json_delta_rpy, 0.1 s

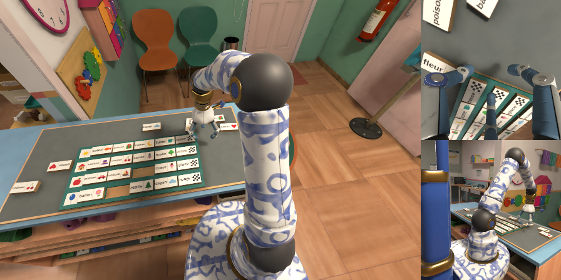R 517 76 73, 0 1 -100, -100 10 0, 65, tips 0 -41 147, 35 21 147, -35 21 147. Base. Camera 14 138 663, 61 -11 -79, -18 -98 0

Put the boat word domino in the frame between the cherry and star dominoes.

{"arm": {"position": {"x": 8.9, "y": -25.8, "z": -3.1}}}
